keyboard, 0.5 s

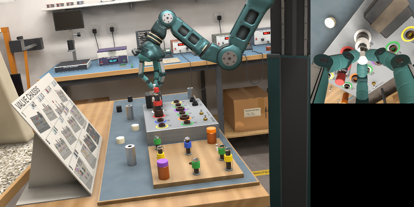R -31 285 1322, 0 100 0, 96 0 27, 12, tips 0 -13 152, 13 7 152, -12 7 152. Base. Camera 452, -3 26 96, 99 10 0

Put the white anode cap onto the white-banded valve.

> f11 x12
